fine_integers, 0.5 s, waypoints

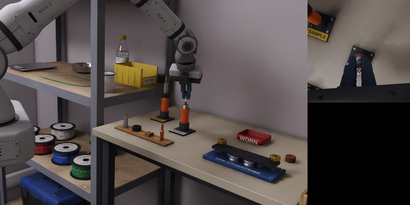R 741 74 143, 28 29 -92, 72 -69 0, 7. Base. Camera 30 -1004 449, 45 85 -26, 89 -46 5
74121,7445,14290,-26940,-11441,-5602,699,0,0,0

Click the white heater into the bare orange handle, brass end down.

74228,7534,11958,-26939,-11430,-5633,40,0,0,0
